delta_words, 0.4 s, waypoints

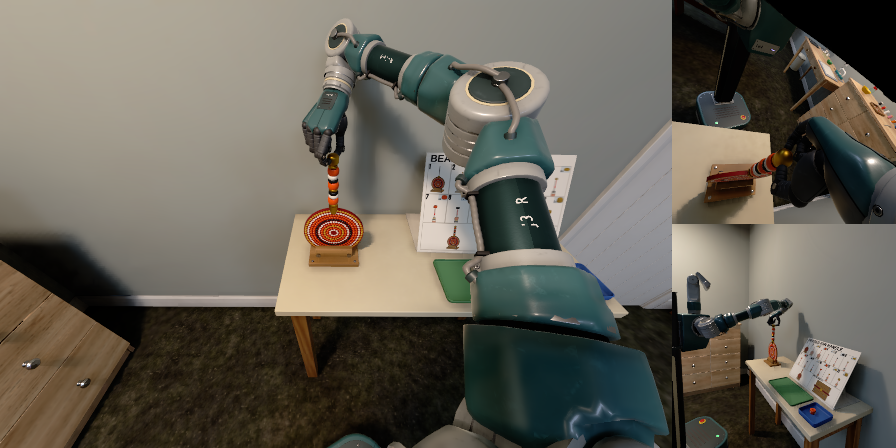R -9 241 471, 2 100 -2, -48 -1 -88, 11, tips 17 28 106, 17 65 108, 7 44 71, -10 40 63, -21 39 57. Base. Head -25 42. Camera 555, 0 67 74, 100 0 0

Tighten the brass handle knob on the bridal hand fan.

R right 2 down 1 away 1 tipaway 1 cw 30 close 11t501508498i502490496m500500495r500500496l500500498 B500500500 E501500
